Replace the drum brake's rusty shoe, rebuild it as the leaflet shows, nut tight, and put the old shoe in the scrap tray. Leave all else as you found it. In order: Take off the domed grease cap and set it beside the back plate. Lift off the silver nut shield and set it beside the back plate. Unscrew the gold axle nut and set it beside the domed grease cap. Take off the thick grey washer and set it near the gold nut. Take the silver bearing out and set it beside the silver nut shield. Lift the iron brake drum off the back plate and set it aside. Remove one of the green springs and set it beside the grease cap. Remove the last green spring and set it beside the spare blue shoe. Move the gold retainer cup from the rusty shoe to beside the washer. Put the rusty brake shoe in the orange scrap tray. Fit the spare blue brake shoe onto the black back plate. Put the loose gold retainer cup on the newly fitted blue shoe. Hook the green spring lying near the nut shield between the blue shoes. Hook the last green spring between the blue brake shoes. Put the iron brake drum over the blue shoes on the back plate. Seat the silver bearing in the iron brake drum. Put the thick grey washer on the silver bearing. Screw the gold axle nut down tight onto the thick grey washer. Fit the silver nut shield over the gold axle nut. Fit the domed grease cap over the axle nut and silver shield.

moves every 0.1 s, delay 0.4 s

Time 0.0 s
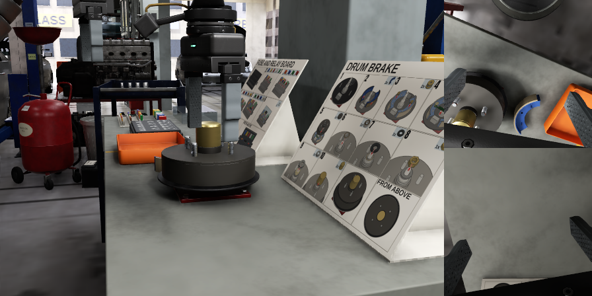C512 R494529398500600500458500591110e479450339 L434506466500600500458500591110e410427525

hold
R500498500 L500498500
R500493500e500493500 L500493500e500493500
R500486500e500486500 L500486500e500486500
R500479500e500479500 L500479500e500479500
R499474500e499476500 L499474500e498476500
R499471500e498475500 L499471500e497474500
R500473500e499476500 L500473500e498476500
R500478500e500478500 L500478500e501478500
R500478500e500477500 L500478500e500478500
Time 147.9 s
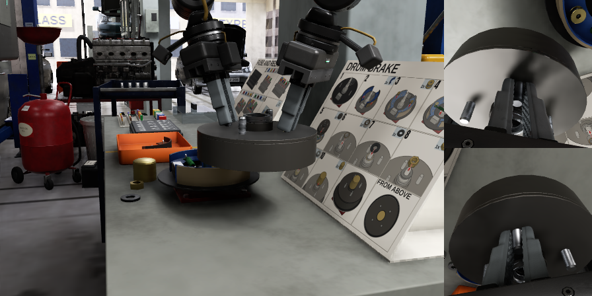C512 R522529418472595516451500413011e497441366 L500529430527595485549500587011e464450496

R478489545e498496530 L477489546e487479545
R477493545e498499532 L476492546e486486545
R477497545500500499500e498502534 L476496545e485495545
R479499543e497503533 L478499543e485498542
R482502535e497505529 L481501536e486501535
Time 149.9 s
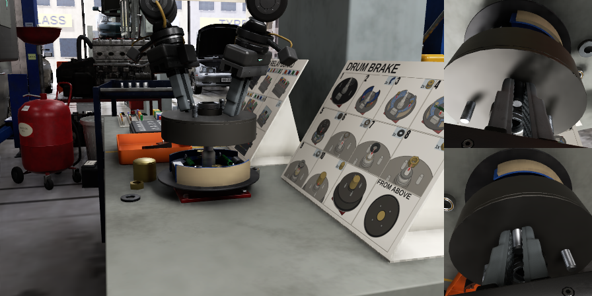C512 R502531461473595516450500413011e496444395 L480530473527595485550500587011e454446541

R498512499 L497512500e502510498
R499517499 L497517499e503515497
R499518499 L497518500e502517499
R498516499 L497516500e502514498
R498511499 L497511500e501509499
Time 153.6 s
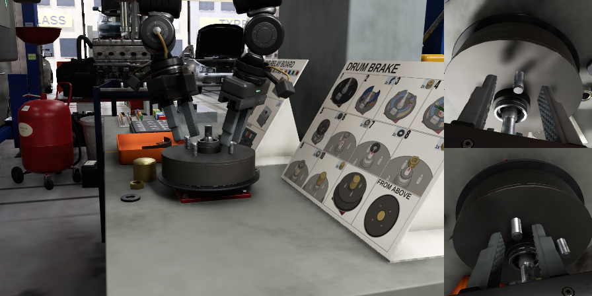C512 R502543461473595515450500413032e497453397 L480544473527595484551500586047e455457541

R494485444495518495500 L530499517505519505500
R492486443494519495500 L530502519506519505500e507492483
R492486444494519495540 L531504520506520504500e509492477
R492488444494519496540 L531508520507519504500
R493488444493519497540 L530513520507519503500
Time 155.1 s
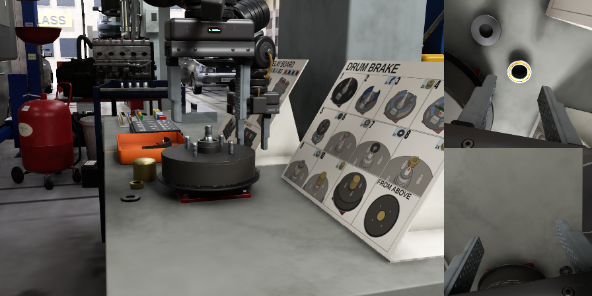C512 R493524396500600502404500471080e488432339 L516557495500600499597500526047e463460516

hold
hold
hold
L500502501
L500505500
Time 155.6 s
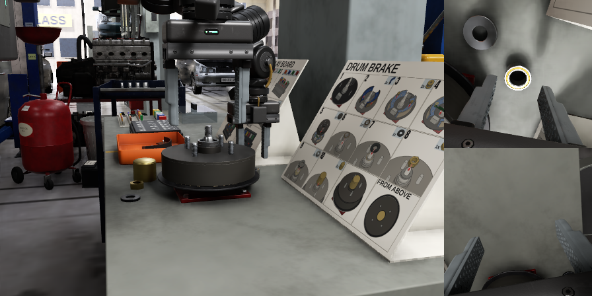C512 R493525394500600500403500474080e488433338 L516561495500600500597500526047e463463515

L499511500
L499516500
L500516500
L500513500
L500507500
L500503501e501508498
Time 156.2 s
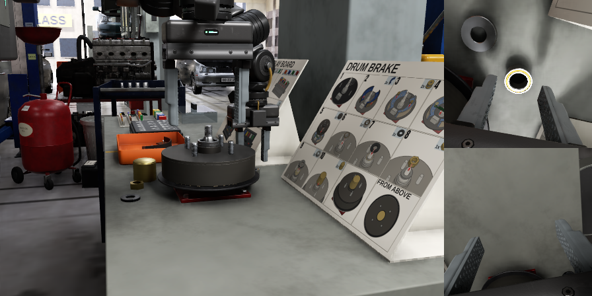C512 R493525394500600500403500474080e488433338 L515564495500600500597500526047e463465515

L500501500e501506498
L499501500500499501500e500504498
hold
L500499500500500500460
L500499500500500500460
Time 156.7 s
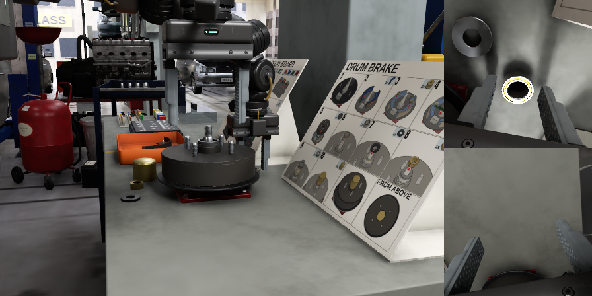C512 R493525394500600500403500474080e488433338 L516569495500600500597500526047e463470513

L499500500500500500460
L499500500500500500464
hold
hold
hold
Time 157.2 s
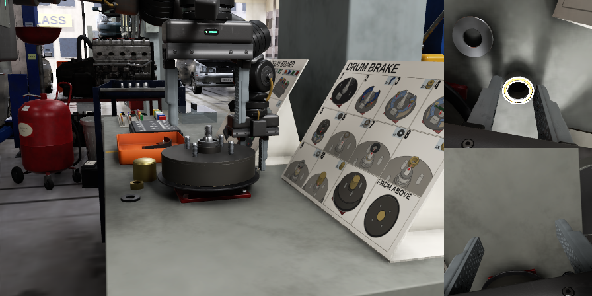C512 R493525394500600500403500474080e488433338 L516569495500600500596500526034e463470513

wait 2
L500497500
L500491500
L499475499
L496460496
L491448490
L485445483
L478447475
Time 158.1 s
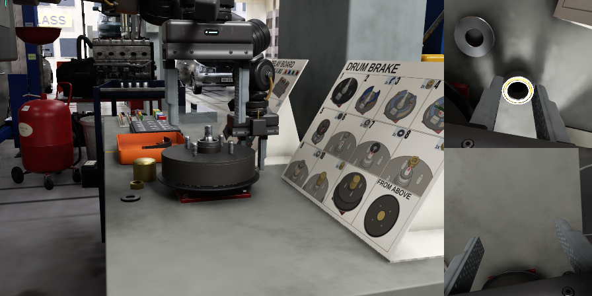C512 R493525394500600500403500474080e488433338 L515568495500600500597500526033e463470513

L473454469e496465505
L468462463e497469498
L465470460e497469492
L464479459e498476489
L467487463
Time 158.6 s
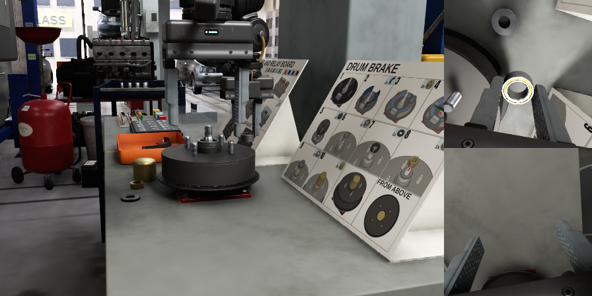C512 R493525394500600500403500474080e488433338 L510545489501600500597499526033e462453521

L476497473
L485504484
L494507493
L498505498
hold
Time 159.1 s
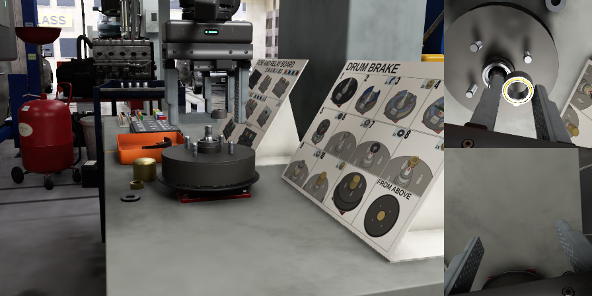C512 R493525394500600500403500474080e488433338 L495531471501600500597499526033e461440518

hold
hold
L500502499
L500504499
L500510499
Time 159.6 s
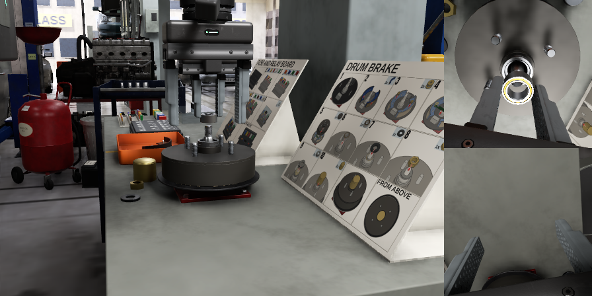C512 R493525394500600500403500474080e488433338 L491533467500600500597500526033e461441516

L500514500
L499518500
L500518500
L500516500
L500513500
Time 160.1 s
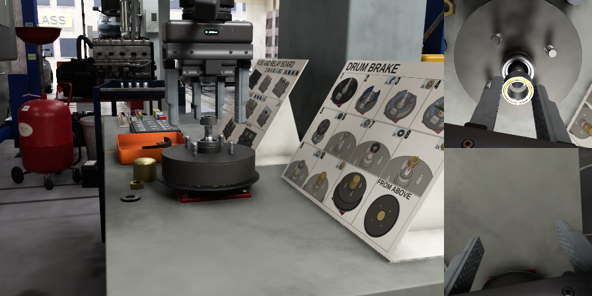C512 R493525394500600500403500474080e488433338 L491535467500600500597500526033e461443516

L500508500
L500504500
hold
hold
L499501500501500500514
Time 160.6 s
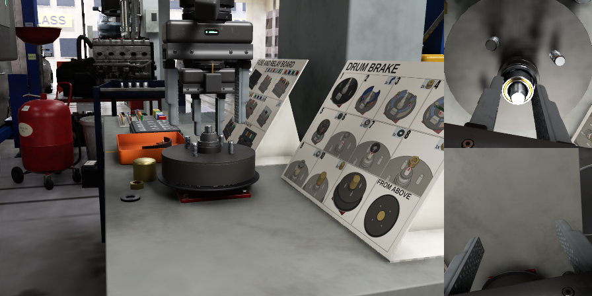C512 R493525394500600500403500474080e488433338 L491543467500600500597500526033e462449515

hold
hold
hold
L500500500
hold
L500498500500500500504
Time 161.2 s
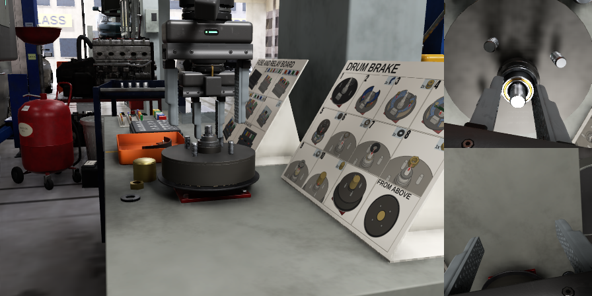C512 R493525394500600500403500474080e488433338 L491544467500600501597500526033e463449515

L500495500
L499488500
L496479499
L486475495
L470478488e496479503
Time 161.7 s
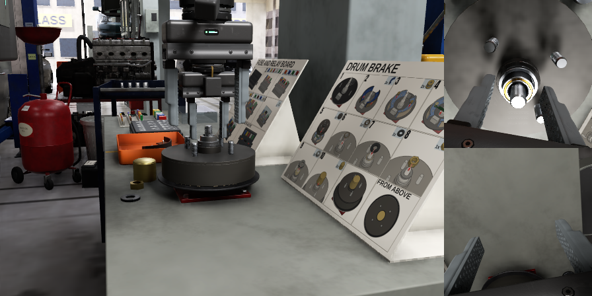C512 R493525394500600500403500474080e488433338 L491544467500600501597500526051e463449514

L456487482e496477498
L448497479e498484491
L446510478e502499487
L448521479
R500500500 L454533482
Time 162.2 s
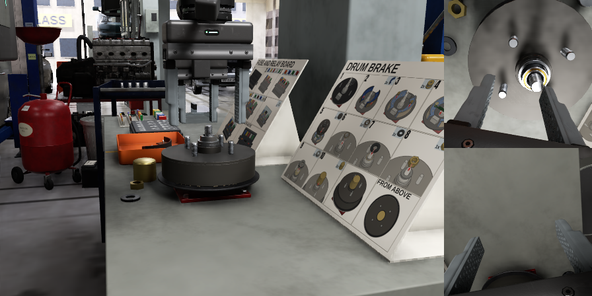C512 R493525394500600500403500474080e488433338 L483534464500600501597500526051e461443516

L463543486
L473548490
Re500500499 L482548493e503547490
L492539497
L496529499
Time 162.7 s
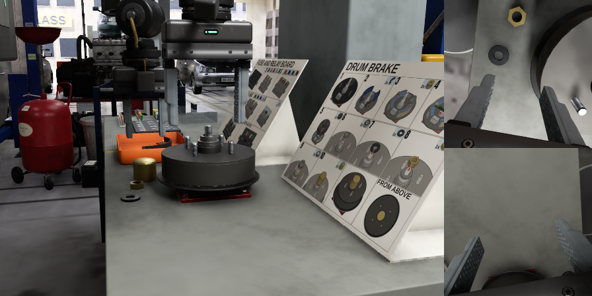C512 R493525394500600500403500474080e488433338 L459543454500600501597500526051e463444509

L499517500
L500509500
L500504500
hold
hold
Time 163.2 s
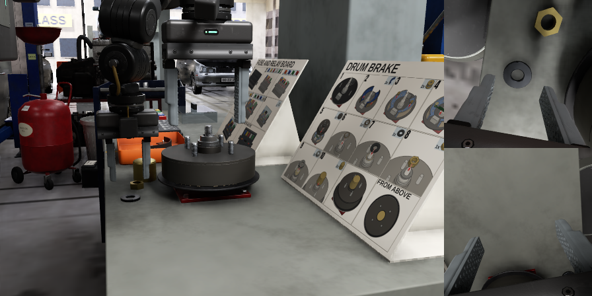C512 R493525394500600500403500474080e488433338 L453562452500600501597500526051e464463504

hold
L500501500
L500504500
L500511500499500500500
L500517500
L500517500
L499512500
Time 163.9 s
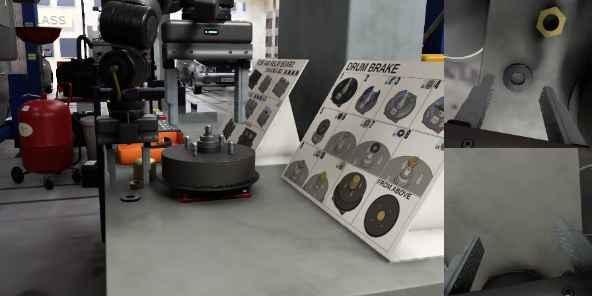C512 R493525394500600500403500474080e488433338 L453564452500600501597500526051e464465504

L500506500
L500503500
hold
hold
L500500500500501500460
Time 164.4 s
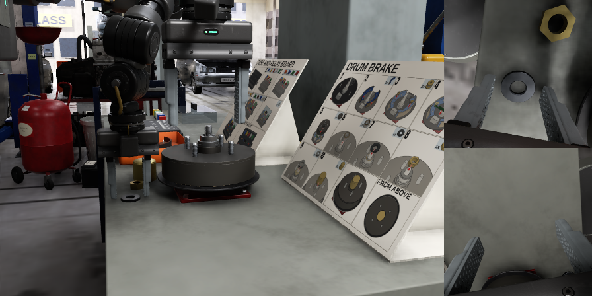C512 R493525394500600500403500474080e488433338 L453570452500600500597500526051e463471504

L500500500500501500460
L500500500500500500460
L499500500500500500460
L499500500500500500463
hold
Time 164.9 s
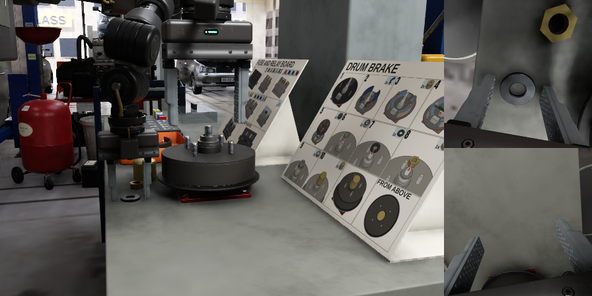C512 R493525394500600500403500474080e488433338 L453571452500600500597500525051e463471504

L500500500
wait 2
L500497500
L500492500
L501480501
L503467501e502472503
L509455504e502460508
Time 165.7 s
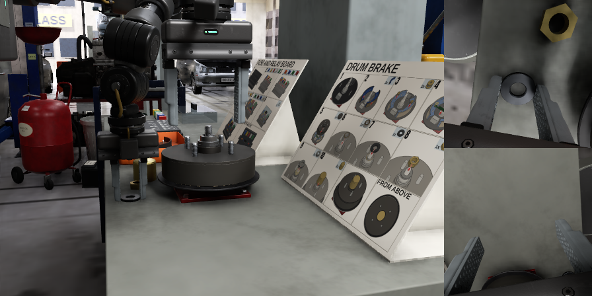C512 R493525394500600500403500474080e488433338 L453571452500600500597500525037e463471504

L515450506e500456512
L523451510500500500500e497458516
L531454513e495460518
L538462515
L543467517
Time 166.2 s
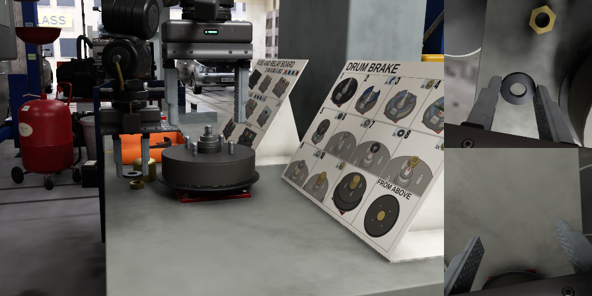C512 R493525394500600500403500474080e488433338 L455557453500600500597500526037e464461505

L547475519
L548481520
L544489519
L537495515
L525501510
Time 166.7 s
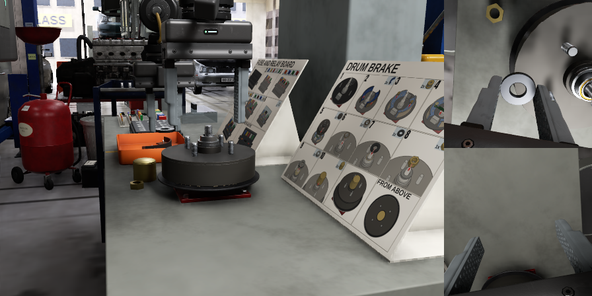C512 R493525394500600500403500474080e487433338 L472537459500600500597500525037e462444514

L513505505
L505506502
L502504501
hold
hold
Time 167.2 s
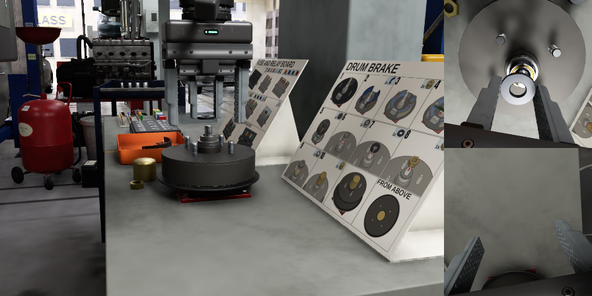C512 R493525394500600500403500474080e487433338 L490534467500600500597500525037e461441516

hold
L499501499
L499504499500499500500
L500509499
L500514500e502508498
L500515500e502508497
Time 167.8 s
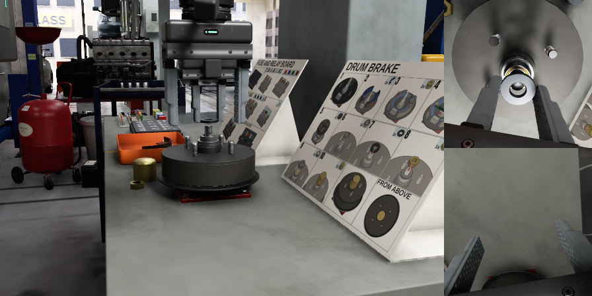C512 R493525394500600500403500474080e487433338 L491535467500600500597500525037e461442516

L500513501e501505500
L500508500e501506499
Le500502501
hold
hold
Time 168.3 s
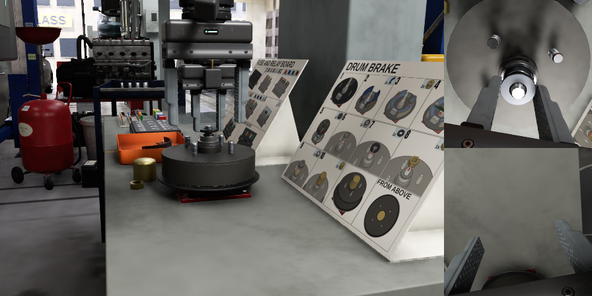C512 R493525394500600500403500474080e488433338 L491541467500600500596500526037e462445515

hold
L500500501500500500514
hold
hold
hold
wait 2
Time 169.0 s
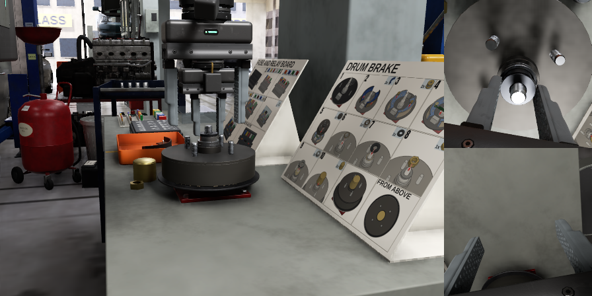C512 R493525394500600500403500474080e487433338 L491542467500600500596500526037e462446515

hold
L500497500
L499492500
L499484500
L496478500
L483480501
L468487503500500500491
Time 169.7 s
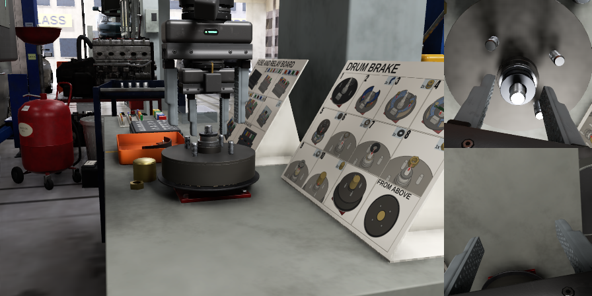C512 R493525394500600500403500474080e487433338 L491542467500600500596500526051e462446515

L453496504
L445504506e496499518
L443515505
L445526505
L454538503
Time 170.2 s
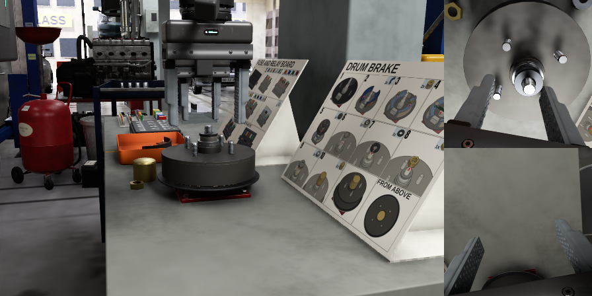C512 R493525394500600500403500474080e488433338 L485534467501600500597500526050e461441519

L464545503500501501500
L477548502
L487545501
L494535500e501529496
L497524500e500518497
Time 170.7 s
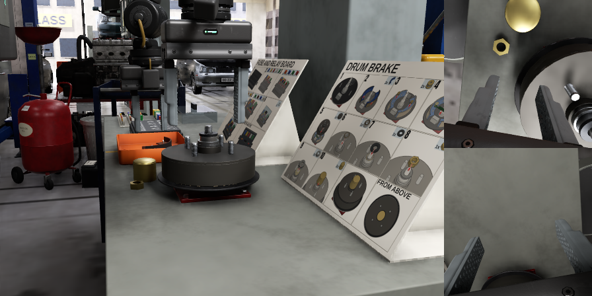C512 R492525394500600500403500474080e488433338 L459543470501600500596499526042e460447525

L499512500
L500506500
hold
hold
hold
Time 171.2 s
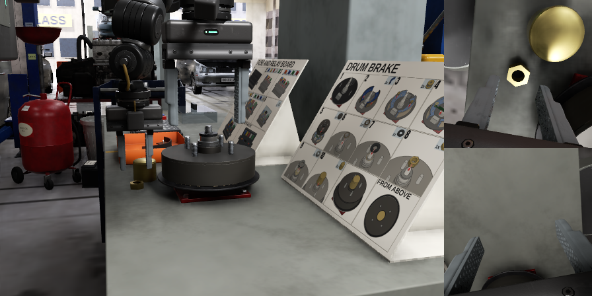C512 R493525394500600500403500474080e488433338 L453562470500600500597500525042e461463523

L500501500
L500504500
L499511501500499500500
L499517501
L499517501
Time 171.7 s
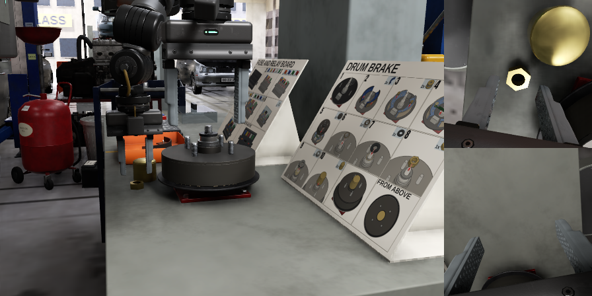C512 R493525394500600500403500474080e488432338 L453563470500600500597500525042e461465523

L500512500
L500506500
L500503500
L500501500
hold
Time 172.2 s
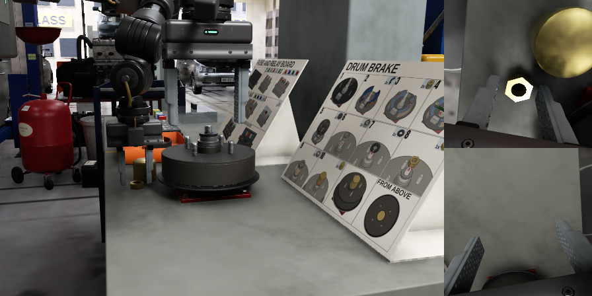C512 R493525394500600500403500474080e488432338 L453569470500600500596500526042e461469523

hold
L500500500500500500460
L500500500500500500460
L499500500500500500460
L499500500500500500472
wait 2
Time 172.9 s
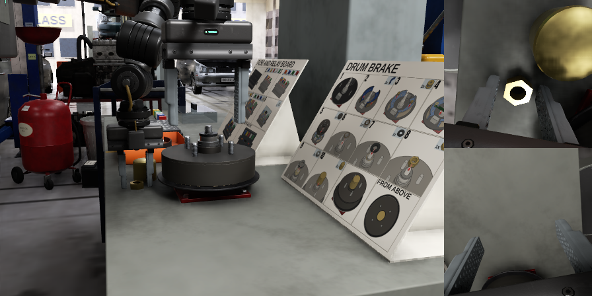C512 R493525394500600500403500474080e488432338 L453571470500600500596500526042e461471523

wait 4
L500496500
L500490500
L502475500
L505460499500499500500
Re500500500 L514448499501497500500e502453501
L522445498501494500500e500450502
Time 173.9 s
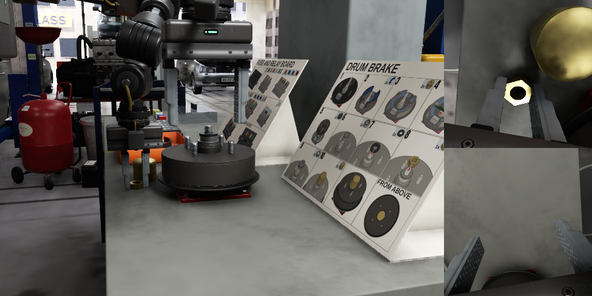C512 R493525394500600500403500474080e488432338 L452570470500600500596500526026e461471523

L532447497500492500500e497454501
L541453496500489500500e496461500
L549462496500488500500
L555470496500487500500
L554480495500487500500
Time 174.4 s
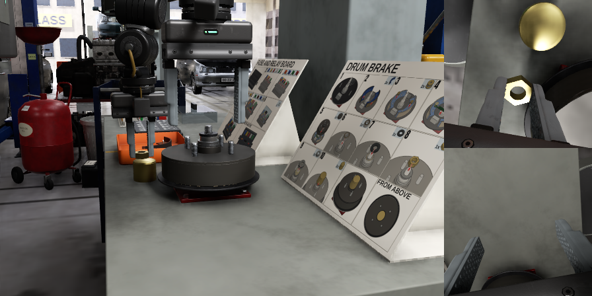C512 R493525394500600500403500474080e488432338 L457551470500600500595500530026e461454524

L549489495500488500500
L535498497500491499500
L521504499500495499500
L509506500
L503505500500499499500
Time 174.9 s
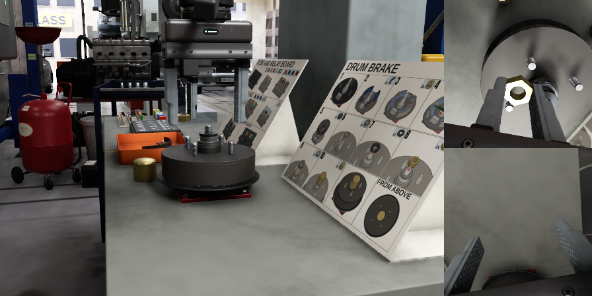C512 R493525394500600500403500474080e488433338 L480534468500600500588500548026e460442521

hold
hold
hold
L500502500
L500505500500501501500
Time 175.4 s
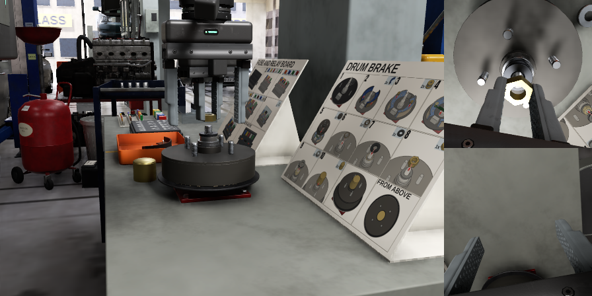C512 R493525394500600500403500474080e488433338 L491534467500600500583500556026e462443516

L500509500
L499510500
L500508500
L500505500
hold
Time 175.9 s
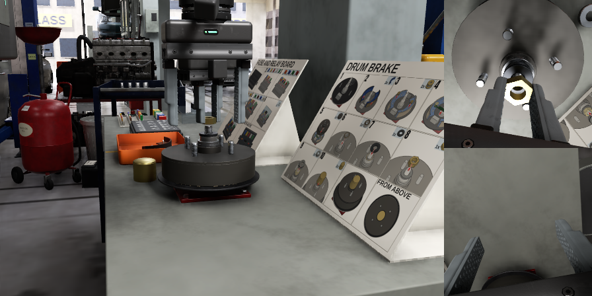C512 R493525394500600500403500474080e488433338 L491536467500600500583500555026e462444516

hold
hold
L500500500500509500500
L500500500500522500500e500493496
L500500500500540500500
L500500500500555500500
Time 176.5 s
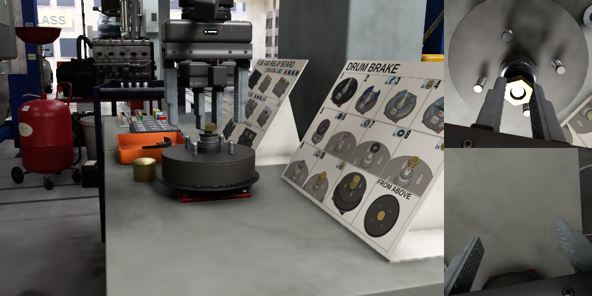C512 R493525394500600500403500474080e488433338 L491539467500600500583500555026e462446515

L500500500500563500500e498483492
L500500500500566500500
L500500500500566500500
L500500500500566500500
L500500500500565500500e497483489
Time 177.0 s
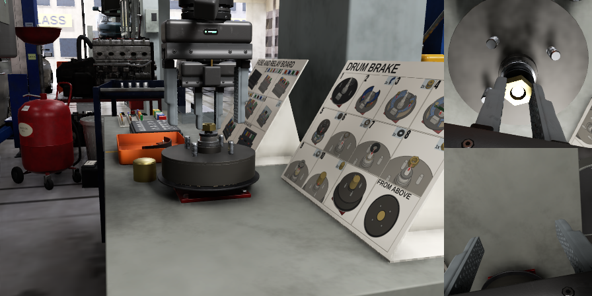C512 R493525394500600500403500474080e488432338 L491539467500600500599500511026e462443514

L500500500500565500500e498487491
L500500500500566500500
L500500500500566500500e500499499
L500500500500566500500e500501502
L500500500500565500500e500502502
